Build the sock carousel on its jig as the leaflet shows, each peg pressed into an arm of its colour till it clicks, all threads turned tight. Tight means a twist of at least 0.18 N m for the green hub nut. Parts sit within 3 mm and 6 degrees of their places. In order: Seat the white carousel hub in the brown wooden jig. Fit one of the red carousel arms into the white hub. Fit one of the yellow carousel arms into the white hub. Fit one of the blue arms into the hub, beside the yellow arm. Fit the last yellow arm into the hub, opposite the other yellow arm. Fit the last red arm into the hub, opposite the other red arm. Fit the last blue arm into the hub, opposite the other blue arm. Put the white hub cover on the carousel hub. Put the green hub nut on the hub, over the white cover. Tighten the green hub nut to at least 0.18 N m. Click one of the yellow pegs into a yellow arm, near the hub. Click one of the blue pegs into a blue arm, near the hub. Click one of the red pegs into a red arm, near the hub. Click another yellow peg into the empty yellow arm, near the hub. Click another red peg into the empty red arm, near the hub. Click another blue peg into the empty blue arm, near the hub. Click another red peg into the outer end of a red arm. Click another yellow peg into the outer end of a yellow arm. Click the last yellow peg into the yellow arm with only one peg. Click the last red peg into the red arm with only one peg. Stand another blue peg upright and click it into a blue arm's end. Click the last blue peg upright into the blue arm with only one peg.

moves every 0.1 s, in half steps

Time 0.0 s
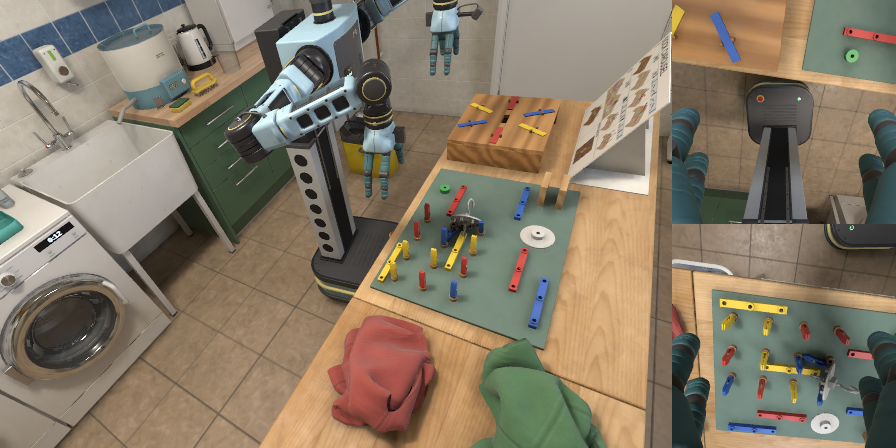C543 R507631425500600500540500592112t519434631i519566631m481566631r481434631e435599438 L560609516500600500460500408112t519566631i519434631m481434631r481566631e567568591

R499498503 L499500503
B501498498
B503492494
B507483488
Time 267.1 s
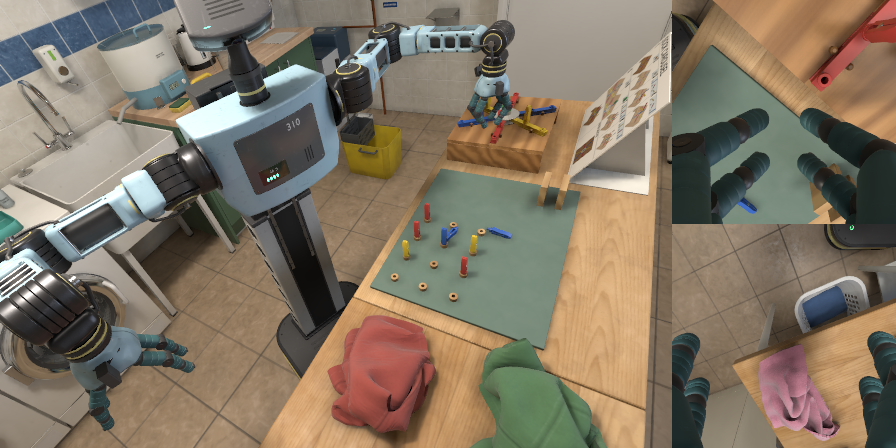C543 R400631314500600500581500559112t519434631i519566631m481566631r481434631e344599361 L585650492498600499599502514020t519519631i519482631m481481631r481518631e522598535

L432526342496532502500e542502481
L434526341497532499500e557502472
L432526342497532499500e570500461
L432526342497530499500e581500447
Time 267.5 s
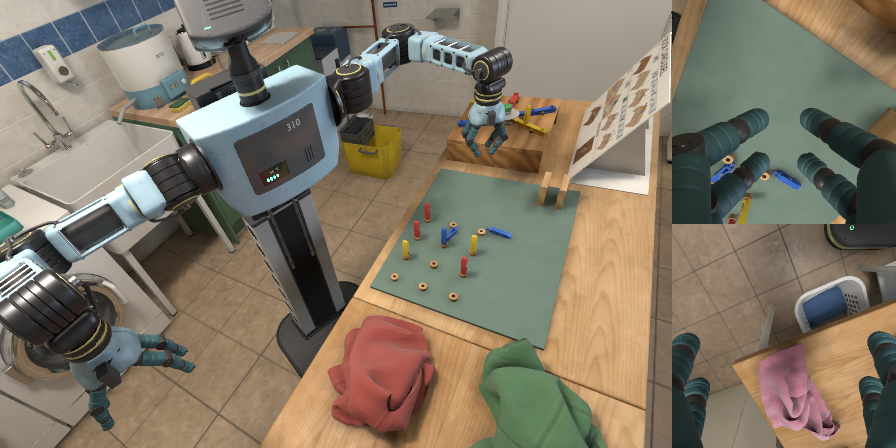C543 R400631314500600500581500559112t519434631i519566631m481566631r481434631e344600361 L575654469498600499600502498020t519519631i519482631m481481631r481518631e531598530

L433526344497530499500e591500430
L433526344497530499500e596502412
L433526344497530499500
L433526344498530501500
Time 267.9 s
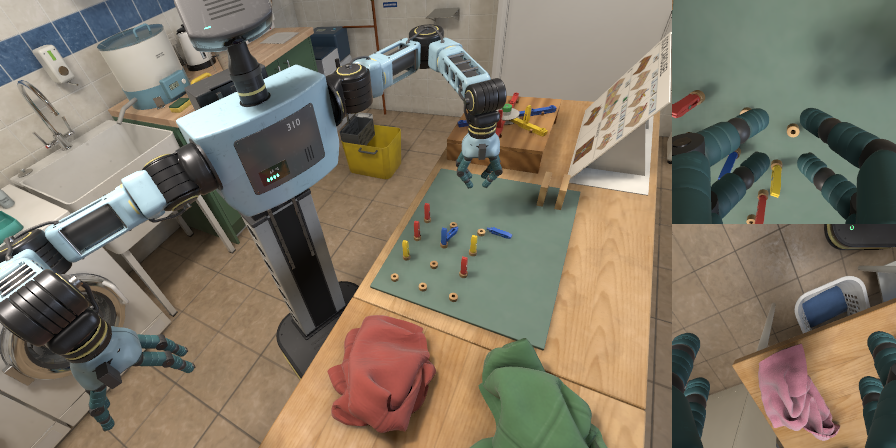C543 R400631314500600500581500559112t519434631i519566631m481566631r481434631e344599361 L564658442499600500598501481020t519519631i519482631m481481631r481518631e547598516

L430526343498530501500
L430526343497530499500e574508345
L430526343497530499500e557504337
L434524346499530498500e539506330
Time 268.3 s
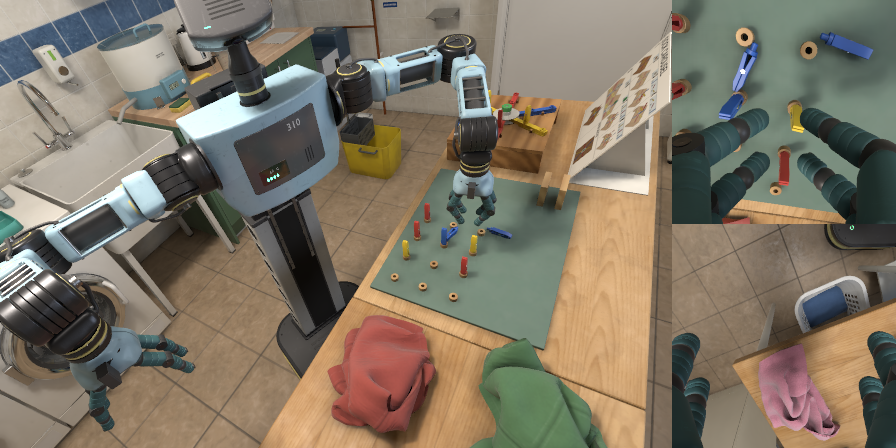C543 R400631314500600500581500559112t519434631i519566631m481566631r481434631e344599361 L552664412499600500592501462020t519519631i519482631m481481631r481518631e560599491

L439524357499528498500
L444526374497526499500
L458534409497518499500
L473540446497512499500
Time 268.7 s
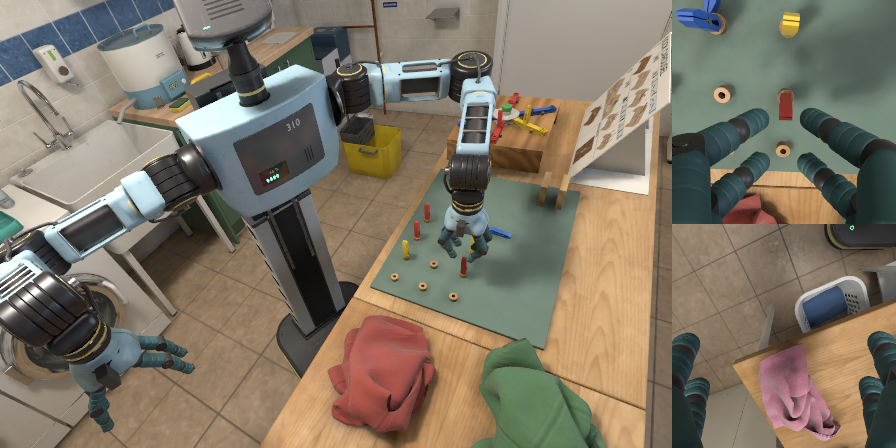C543 R400631314500600500581500559112t519434631i519566631m481566631r481434631e344599361 L544669392500600501586501450020t519519631i519482631m481481631r481518631e563602466

L487530477
hold
hold
hold
L499500503
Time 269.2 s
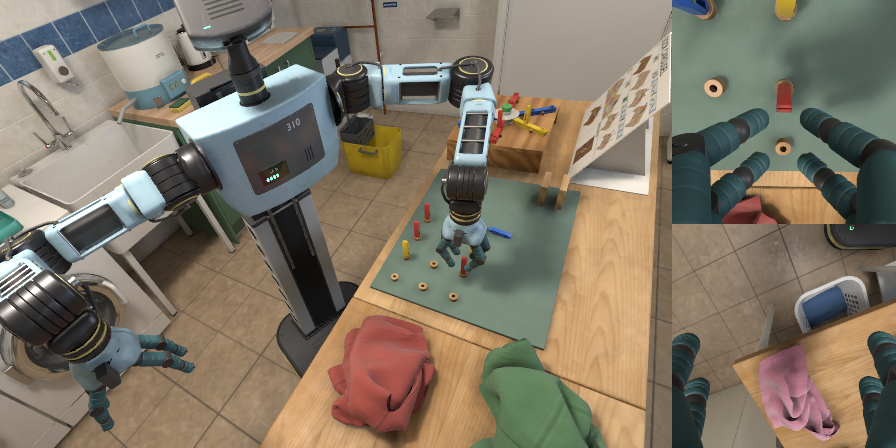C543 R400631314500600500581500559112t519434631i519566631m481566631r481434631e344600361 L543672390500600500586500448020t519519631i519482631m481481631r481518631e562603462

hold
L499510503
L502524504
L502540504t500494500i500504501m500506500r500496501
L502546504
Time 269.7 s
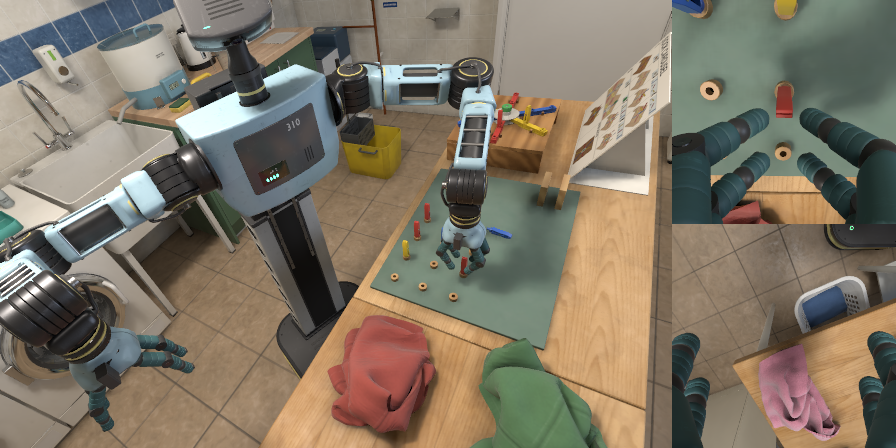C543 R400631314500600500581500559112t519434631i519566631m481566631r481434631e344599361 L543675390500600500586500448018t519517631i519483631m481483631r481518631e562605462

L500540504t500494499i500504500m500506499r500495500
Lt500494500i500505500m500506500r500494500
L499508503t500495500i500505500m500506500r500494500
Lt500501500i500501500m500505500r500494500
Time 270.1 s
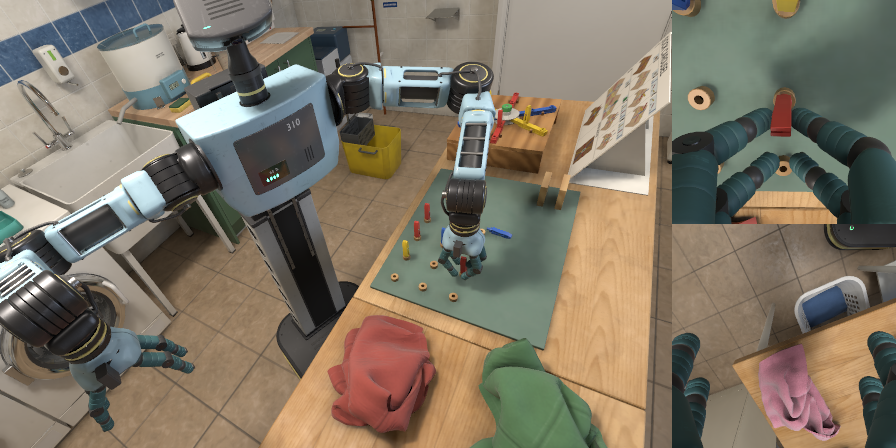C543 R400631314500600500581500559112t519434631i519566631m481566631r481434631e344599361 L543680390500600500586500448009t519511632i519486632m481490631r481511631e562606462

Li500500499m500506499r500494499
Lt500493497i500510496m500508496r500492496
Lt500480491i500527486m500523486r500477486
Lt500471484i500539474m500534473r500465473
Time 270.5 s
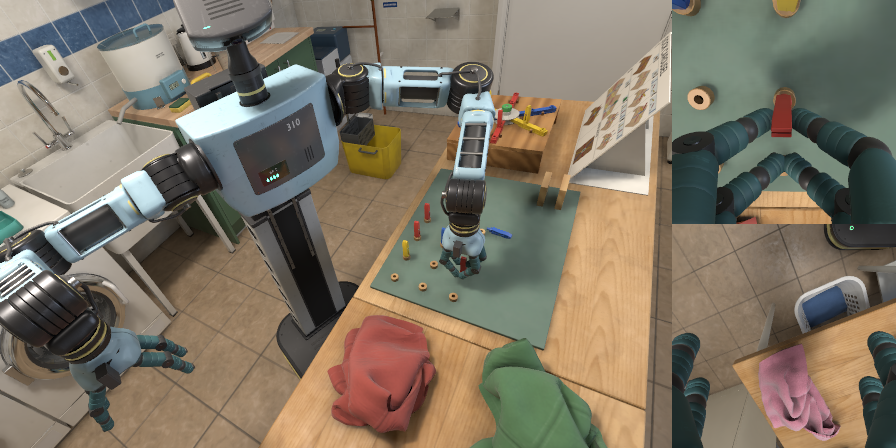C543 R400631314500600500581500559112t519434631i519566631m481566631r481434631e344599361 L543680390500600500586500448006t519510631i519487631m481495630r481506630e562607462

Lt500470480i500543467m500537468r500463468
Lt500471481m500536469r500463469
hold
Lt499472482
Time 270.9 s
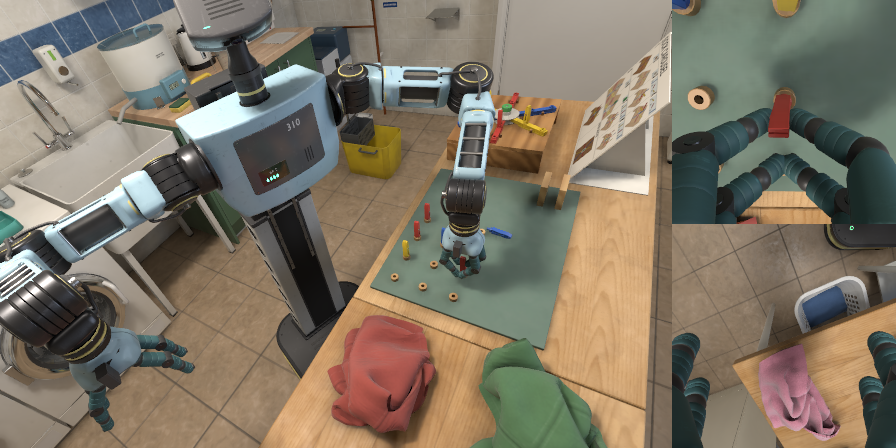C543 R400631314500600500581500559112t519434631i519566631m481566631r481434631e344599361 L543680390500600500586500448005t519508630i519487631m481496629r481505629e562607462

hold
hold
L502482504
L502460504
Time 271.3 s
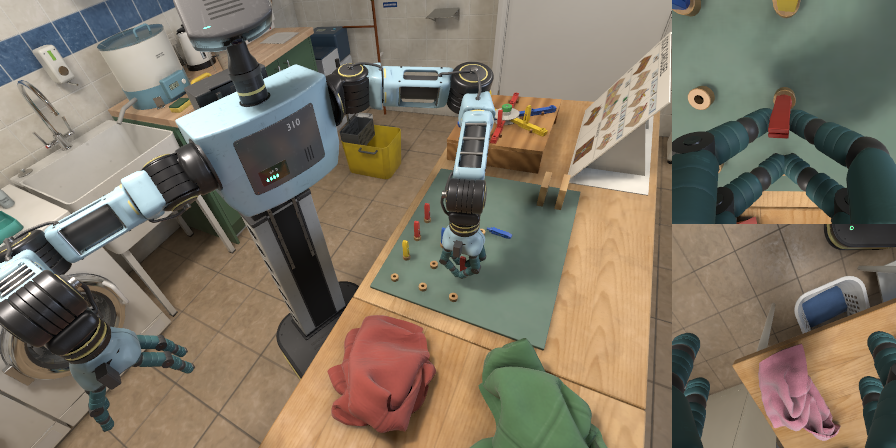C543 R400631314500600500581500559112t519434631i519566631m481566631r481434631e344599361 L543680390500600500586500448005t518508630i519487631m481496629r481505629e562606462

L501428502
L499404503
L499390503e504458509
L499390503e504456505
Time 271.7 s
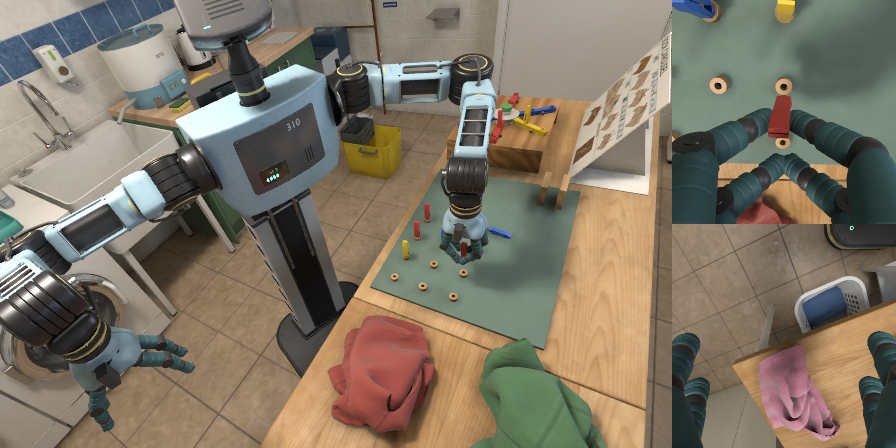C543 R400631314500600500581500559112t519434631i519566631m481566631r481434631e344599361 L543668390500600500586500448005t518508630i519487631m481496629r481505629e562601464

L499412503
L499438503
L501466502
hold
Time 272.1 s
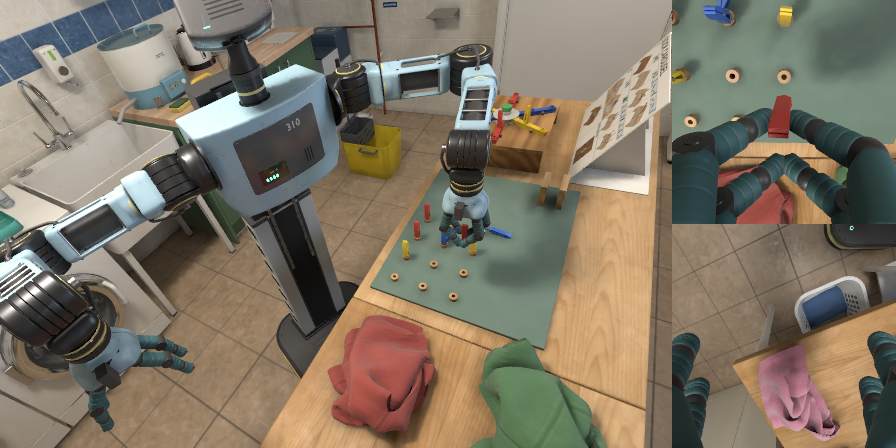C543 R400631314500600500581500559112t519434631i519566631m481566631r481434631e344599361 L543653390500600500586500448005t518508630i519487631m481496629r481505629e563596464

hold
hold
B500501500
B497507503
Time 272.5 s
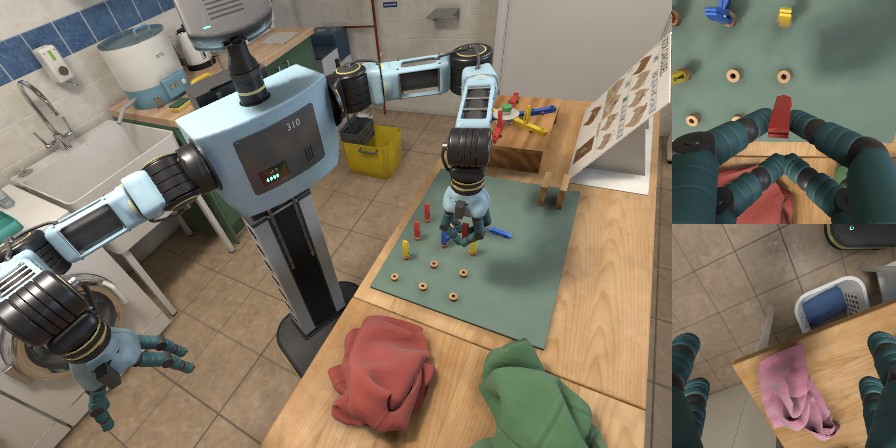C543 R400631314500600500581500559112t519434631i519566631m481566631r481434631e344599361 L543653390500600500586500448005t518508630i519487631m481496629r481505629e563596464

B491518507
B484531512
B479542517
Lt501473482i499543466 B475550520
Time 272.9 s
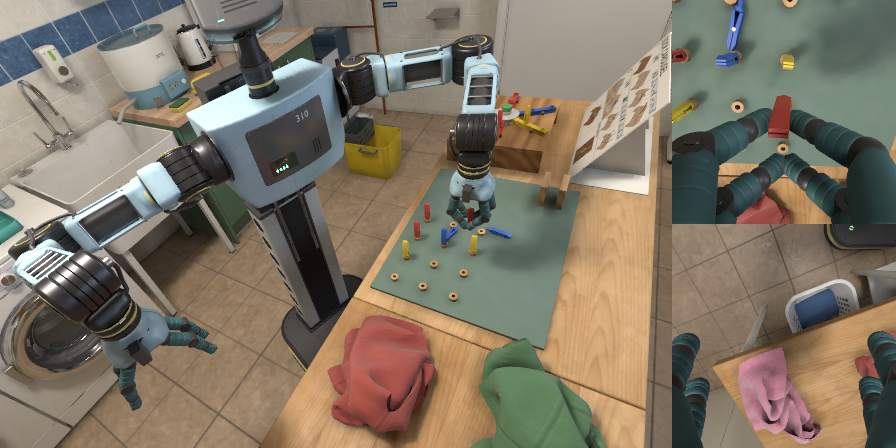C543 R410631324500600500579500561112t519434631i519566631m481566631r481434631e353600370 L551653405500600501587500451005t518508630i519487631m481496629r481505629e568596481

B472554522
B472554522
L495498498 B474551521
B478544518
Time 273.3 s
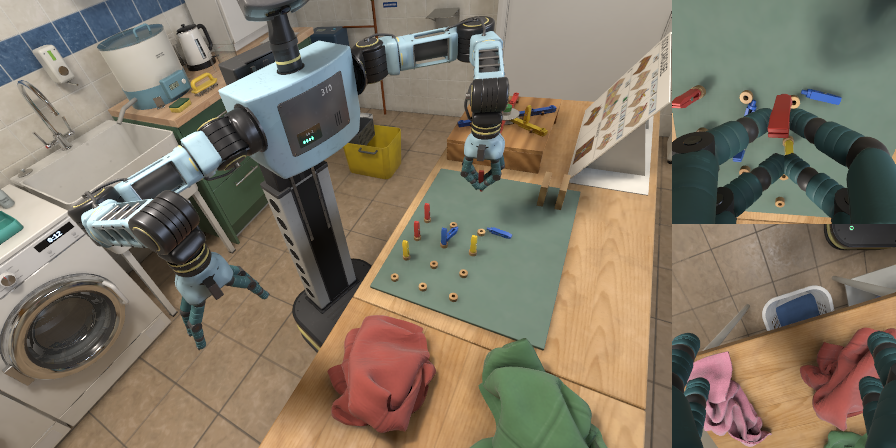C543 R430631347500600500575500566112t519434631i519566631m481566631r481434631e370599388 L565653436500600500590500457005t519508630i519487631m481496629r481505629e577596511

B482535514
B488524509
B495511504
hold
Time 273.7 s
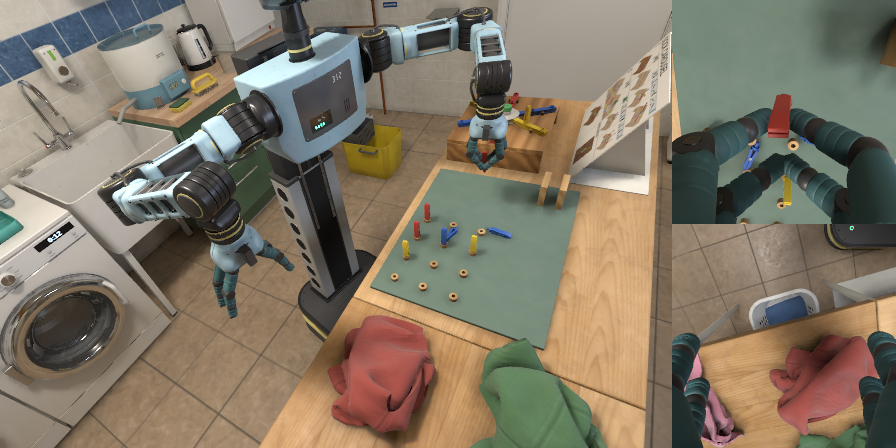C543 R439630358500600499573501568112t519434631i519566631m481566631r481434631e377599396 L571653451500600500591500459005t519508630i519487631m481496629r481505629e581596526

hold
hold
hold
hold
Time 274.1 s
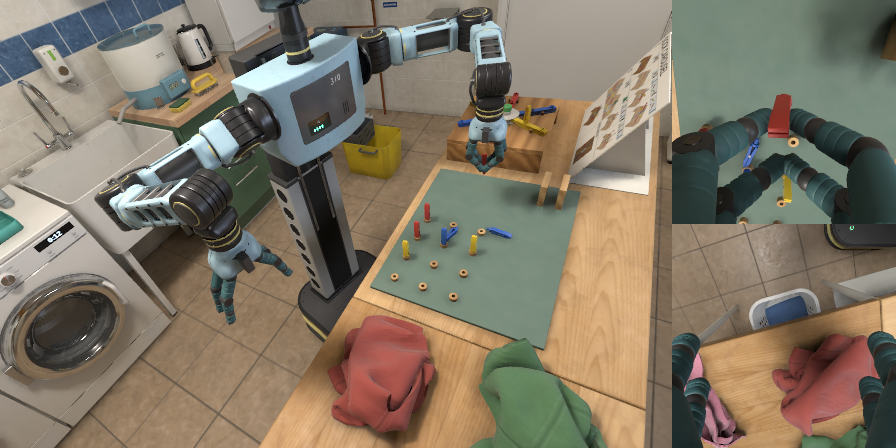C543 R438631356500600500573500568112t519434631i519566631m481566631r481434631e377599396 L571653449500600501591500459005t519508630i519487631m481496629r481505629e581596526

hold
hold
hold
L507486515
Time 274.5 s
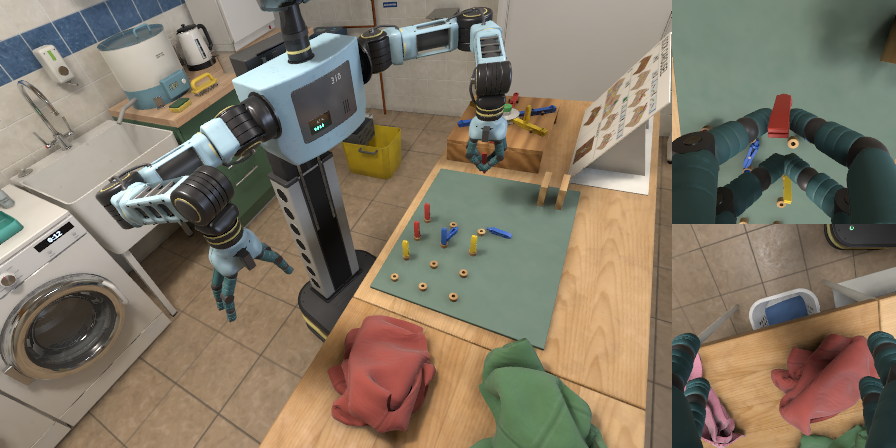C543 R439631356500600500573500568112t519434631i519566631m481566631r481434631e377599396 L571653450500600500591500459005t519508630i519487631m481496629r481505629e581596526

L518474534
L537468567500502500500
L555468596500504500500
L569470618500504500500
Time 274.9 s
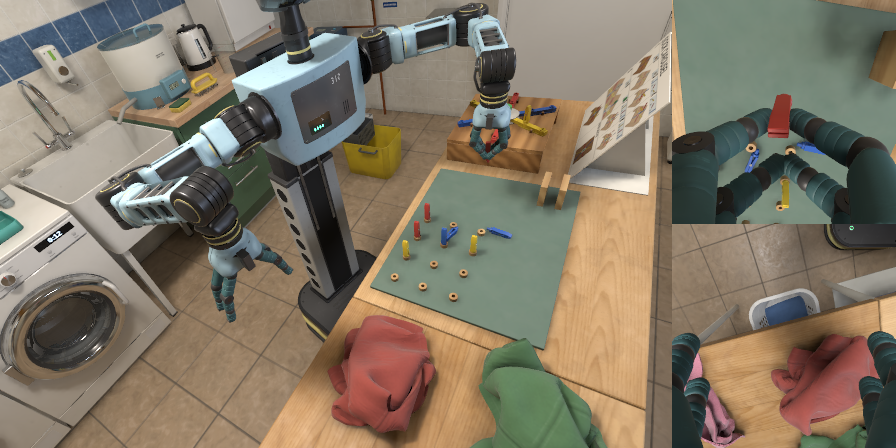C543 R438631356500600500573500568112t519434631i519566631m481566631r481434631e377599396 L576648459500600500591500458005t519508630i519487631m481496629r481505629e580595535

L575470631500506500500t500473483i499543465
L578470636i499543465
L579470638502506499500
L579470638
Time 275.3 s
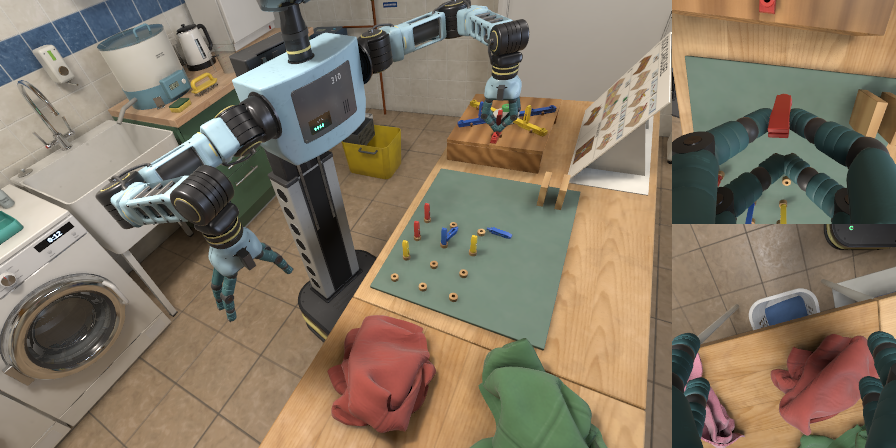C543 R439631357500600500573500568112t519434631i519566631m481566631r481434631e377599396 L588644478500600499590499456005t519508630i519487631m481496629r481505629e574596556

L580472637502506499500
L581474639503506501500
L581480639
L579496640502504499500
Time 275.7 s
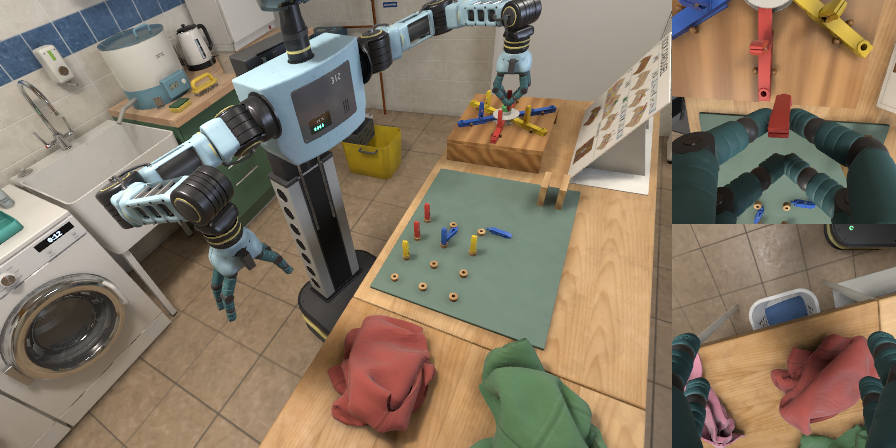C543 R439631357500600500573500568112t519434631i519566631m481566631r481434631e377599396 L603639504500600499588500453005t519508630i519487631m481496629r481505629e565596569

L579516638502504499500
Re500498500 L578534636502506499500e467510533
L576546632502506499500e475510522
L573556625e482508515
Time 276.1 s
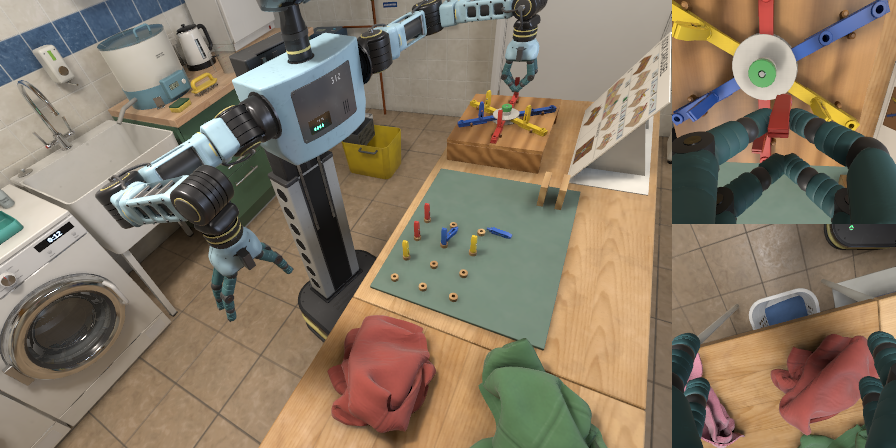C543 R438631357500600500573500568112t519434631i519566631m481566631r481434631e377599396 L617643527499600499587501450005t519508630i519487631m481496629r481505629e559598576

L565564613503504497500e489504509
L548562586e495502504
L530554557e497504499
L513534529
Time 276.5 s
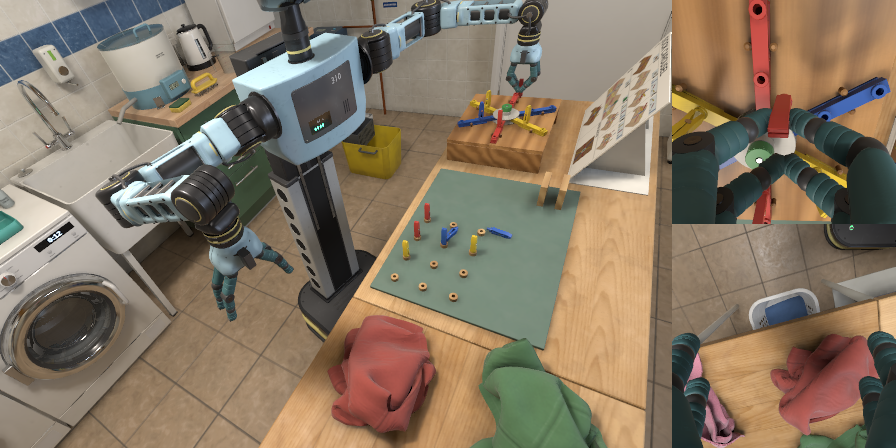C543 R439631357500600500573500568112t519434631i519566631m481566631r481434631e377599396 L626653542499600500586501449005t519508630i519487631m481496629r481505629e558598577

hold
hold
hold
hold
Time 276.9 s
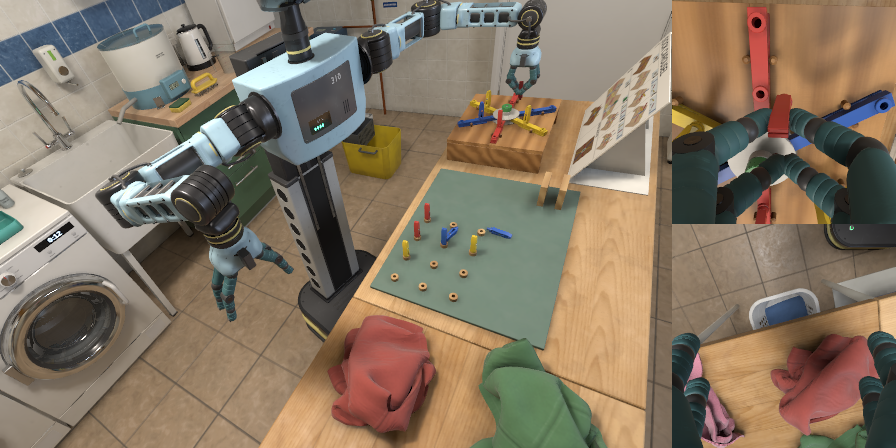C543 R439631357500600500573500568112t519434631i519566631m481566631r481434631e377599396 L627656544500600500586500449005t519508630i519487631m481496629r481505629e558599577

hold
hold
L497500499
hold
hold
Lt500474484i499544465
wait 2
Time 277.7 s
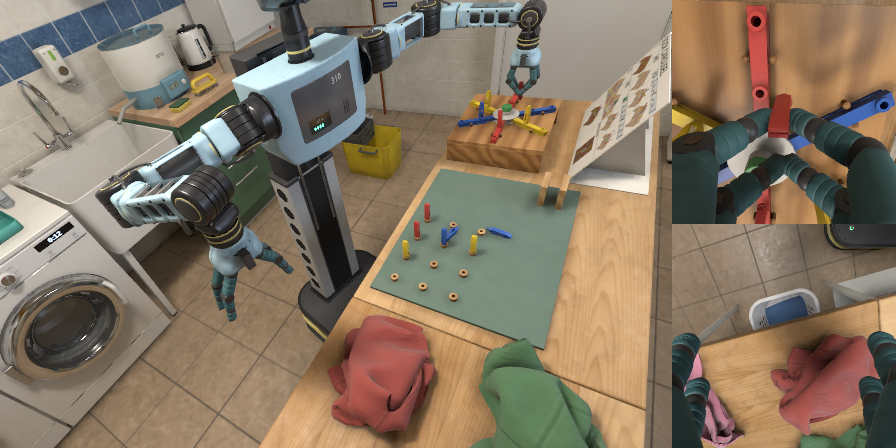C543 R439631357500600500573500568112t519434631i519566631m481566631r481434631e377599396 L627656544500600500586500449005t519508630i519487631m481496629r481505629e558599577

L492500506502500504500
L483504510503500507500
L476506515504500509500
L476506515506498508500
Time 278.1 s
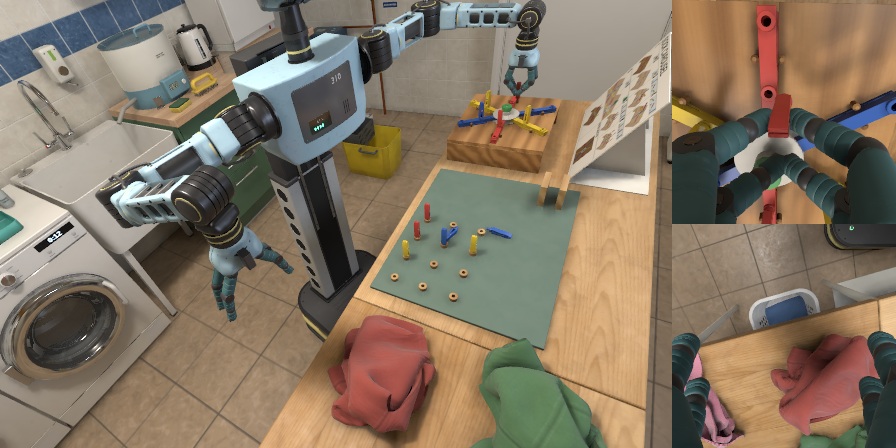C543 R439631357500600500573500568112t519434631i519566631m481566631r481434631e377599396 L625656545497600502586503449005t519508630i519487631m481496629r481505629e557599577

L482506513
hold
L495506502501500502500
L497506499
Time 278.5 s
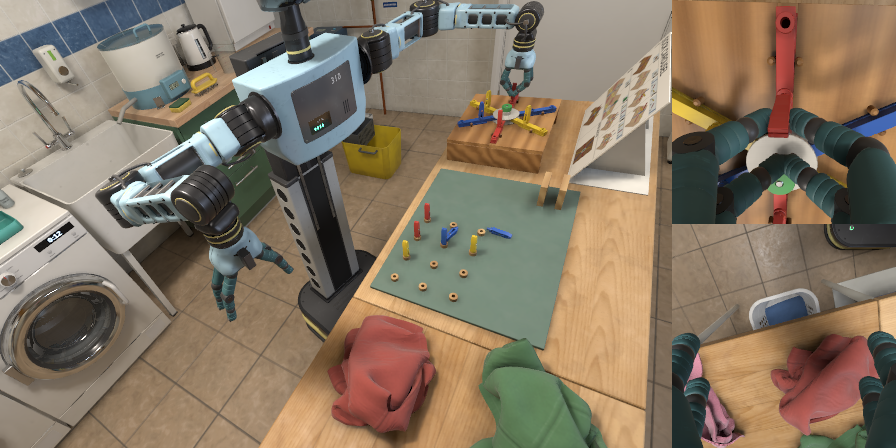C543 R439631357500600500573500568112t519434631i519566631m481566631r481434631e377599396 L623657546495600504586506450005t519508630i519487631m481496629r481505629e557598578

L498510501
L498512501
L498516501
L498520501
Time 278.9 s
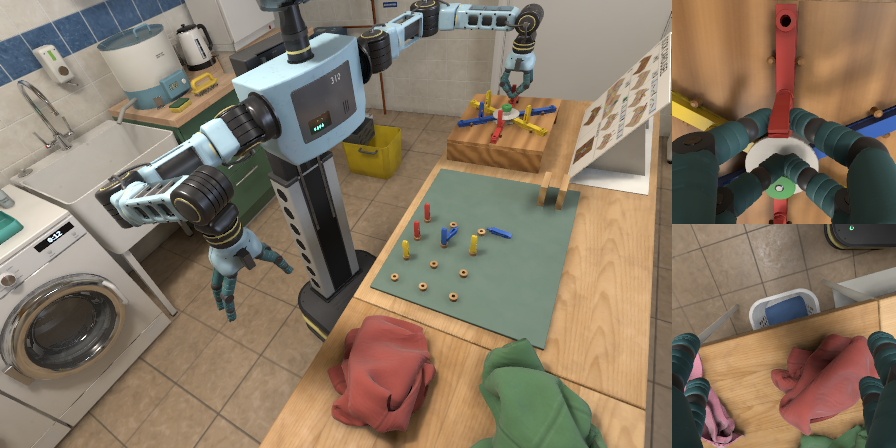C543 R438631357500600500573500568112t519434631i519566631m481566631r481434631e377599396 L622659546495600504586507450005t519508630i519487631m481496629r481505629e557598577

L499524503
L499526503
L500524504
hold
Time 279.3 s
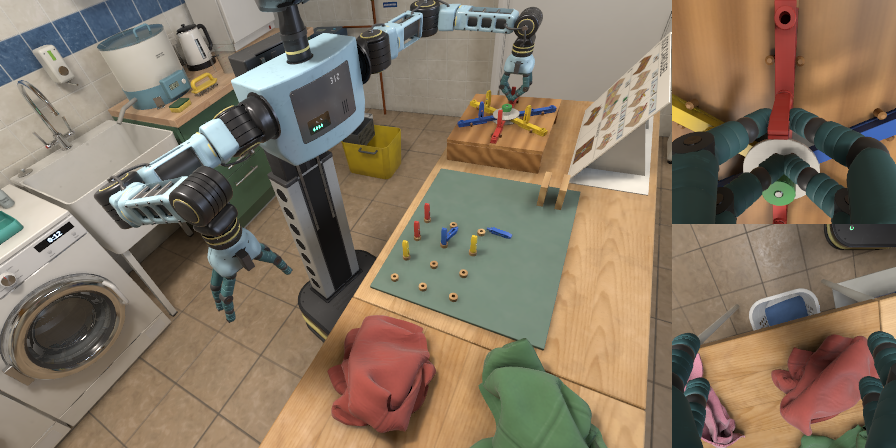C543 R438631356500600500573500568112t519434631i519566631m481566631r481434631e377599396 L622661546495600505586506450004t519508630i519487631m481496629r481505629e557598577

Lt499472481i500543467
hold
hold
L502508504
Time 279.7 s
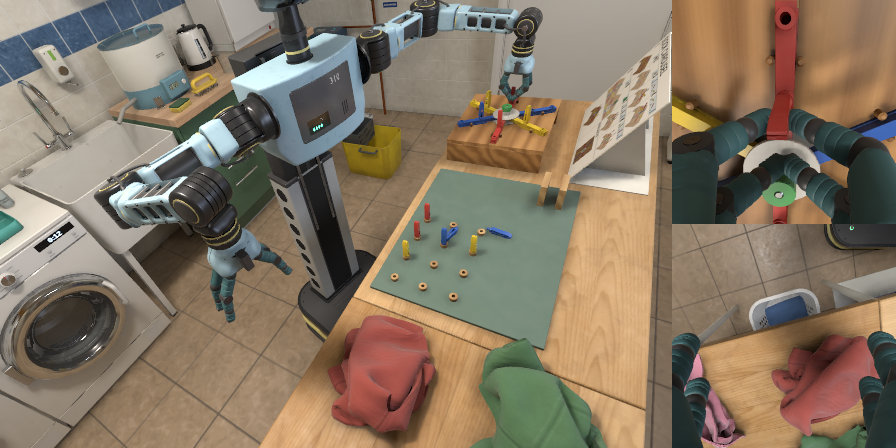C543 R438631356500600500573500568112t519434631i519566631m481566631r481434631e377599396 L622661546495600505586506450004t519508629i519487631m481496629r481505629e557598577

L502498504
L501494502
L499492503
L498492501
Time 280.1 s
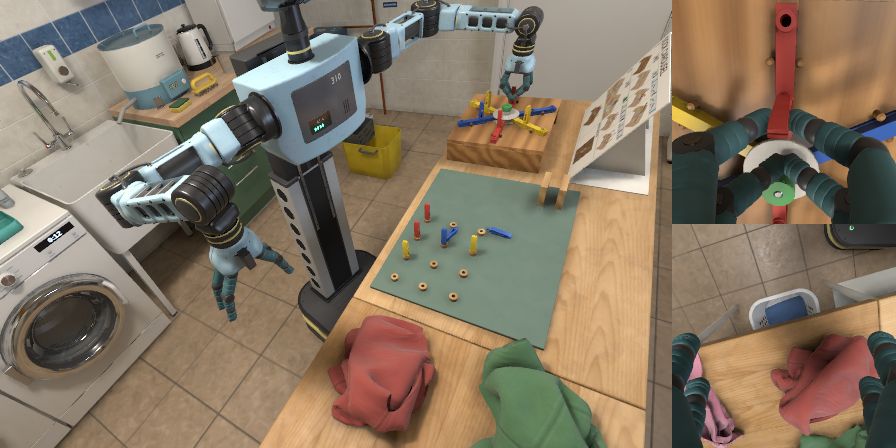C543 R439631357500600500573500568112t519434631i519566631m481566631r481434631e377599396 L623660546494600504586507450005t519508629i519487631m481496629r481505629e557598577

hold
hold
hold
hold
L498500501t500479488i500535478m500529479r500471479
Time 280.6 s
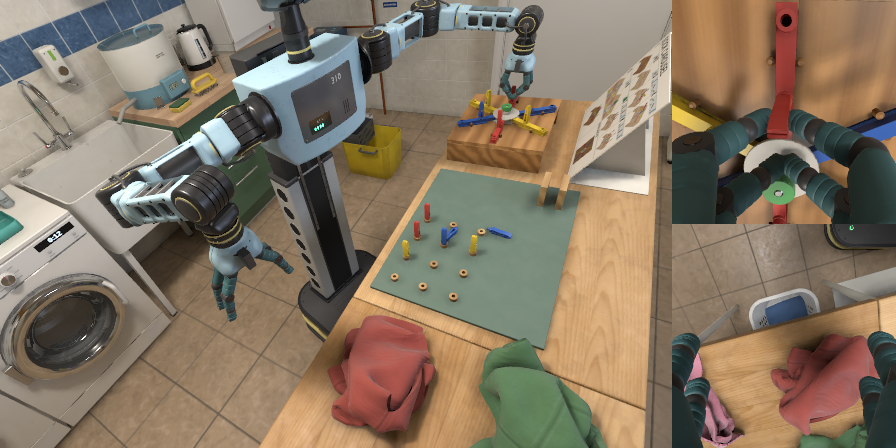C543 R439631357500600500573500568112t519434631i519566631m481566631r481434631e377599396 L623660546494600504586507450005t519508629i519487631m481496629r481505629e557598577

L498502501t500492497i500513495m500511495r500489495
L498504501t500501500i500499500m500499500r500501500
Lt500503500i500497500m500497500r500503500
Lt500505499i500496499m500495499r500505499
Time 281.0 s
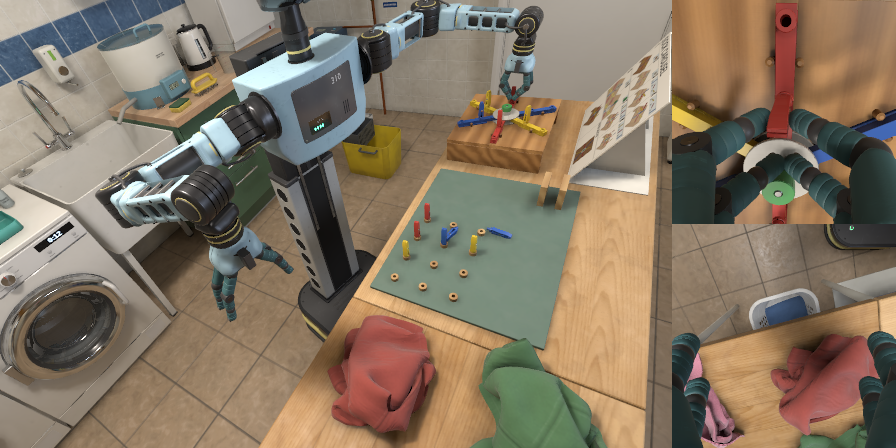C543 R439631357500600500573500568112t519434631i519566631m481566631r481434631e377599396 L623660546494600504586507450011t519511630i519484632m481493630r481508630e557598577

L498494501t500508500i500494499m500490500r500509500
L498476501t500507501m500490501r500509501
L497456499500502500500i500499500r500507501
L491440491500506500500m500496501
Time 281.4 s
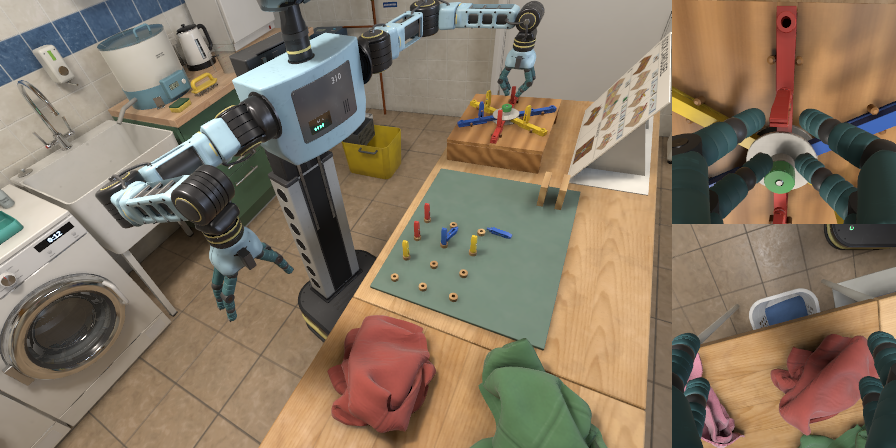C543 R439631357500600500573500568112t519434631i519566631m481566631r481434631e377599396 L623656546495600504586507449022t519518631i519480631m481483630r481517631e557598578

L482436480498516501500i500502500
L465448452498536501500
L447466423496558502500
Re500498500 L429480394495578502500m500499500e505506496
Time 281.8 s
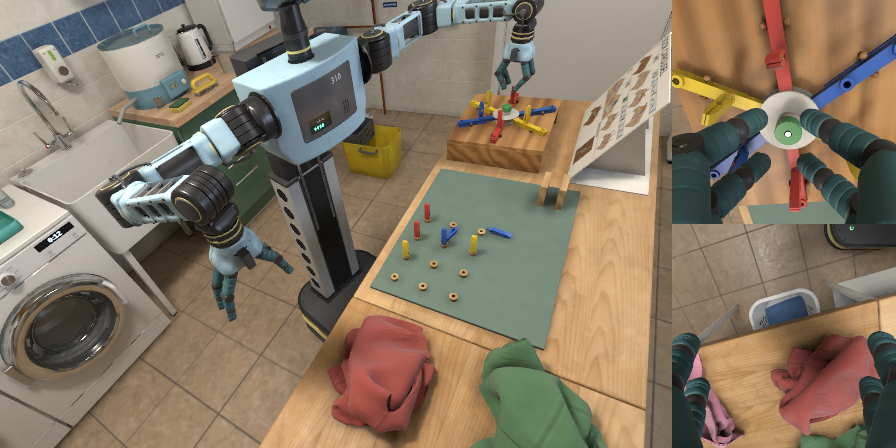C543 R439631357500600500573500568112t519434631i519566631m481566631r481434631e377599396 L617648537495600504572506431021t519518631i519481631m481482631r481518631e556598578

L417488377495590502500
L411494369493596503500r500501500
L408500366493598503500
L408510366493600503500
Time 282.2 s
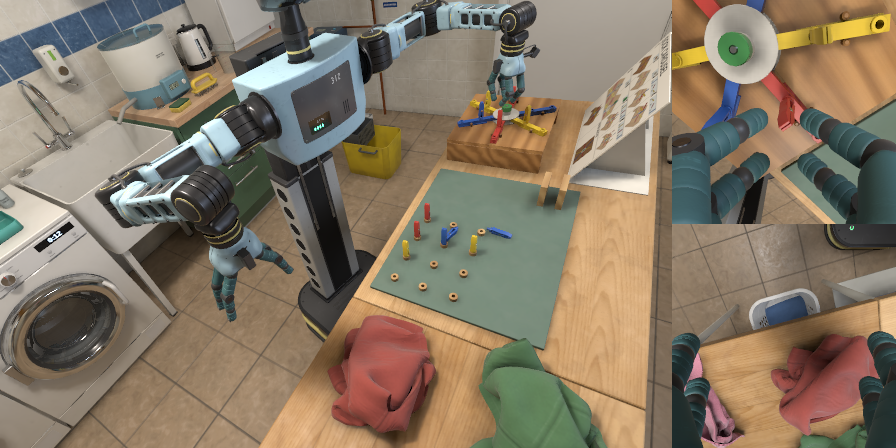C543 R439631357500600500573500568112t519434631i519566631m481566631r481434631e377599396 L602647515497600503524504403021t519518631i519481631m481481631r481518631e559598576

L408520366495600502500
L409526368495600502500
L409530368493598503500
L409530368493598503500
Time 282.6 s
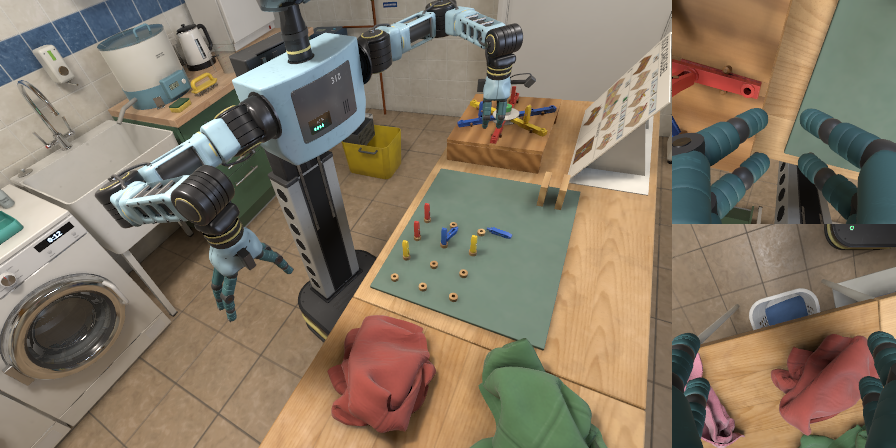C543 R439631357500600500573500568112t519434631i519566631m481566631r481434631e377599396 L587651492498600503466502406021t519518631i519481631m481481631r481519631e568597566

Re499500498 L409532368495598502500e559498398
L411530367495598502500e557496384
L411530367494598501500
L411530367494598501500
